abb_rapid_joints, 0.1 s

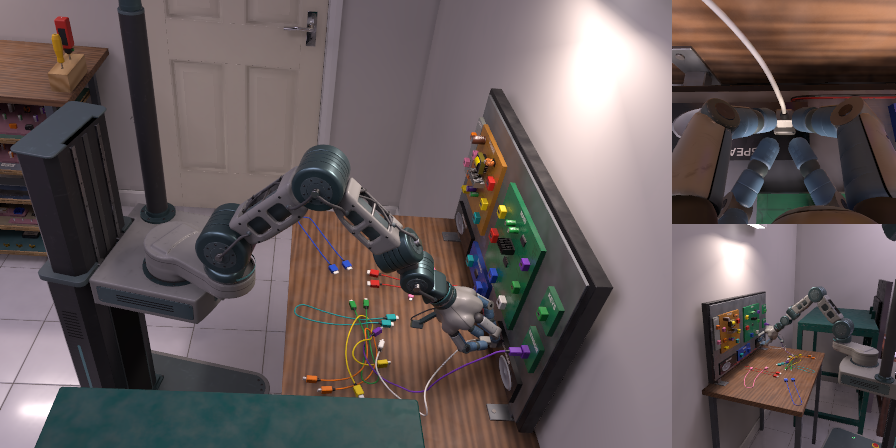R joints 22 -22 36 104 -8 -6 -53, 796 -18 110, 72 14 -68, 35 78 52, 23, tips 0 -22 157, 23 0 156, 0 20 157, -20 0 157. Torso joints 580. Base. Camera 527 -919 1068, -9 78 -62, 98 18 9
MoveAbsJ [21.9,-21.6,35.7,104.0,-8.1,-6.0,-53.2], vmax, fine, tool0;
g_MoveTo 22.9;
Set_thumb [0.0,-21.8,157.1];
Set_index [23.0,0.0,156.5];
Set_middle [0.0,20.0,157.1];
Set_ring [-20.4,0.0,157.2];
Set_torso [580.0];
Set_base [0.0,0.0,0.0];

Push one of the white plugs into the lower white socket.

MoveAbsJ [23.0,-22.5,32.5,108.8,-8.3,-7.5,-53.5], vmax, fine, tool0;
g_MoveTo 33.7;
Set_thumb [0.0,-28.3,156.5];
Set_index [29.4,0.0,155.9];
Set_middle [0.0,27.7,157.1];
Set_ring [-28.1,0.0,157.2];
Set_base [-0.1,0.0,0.0];
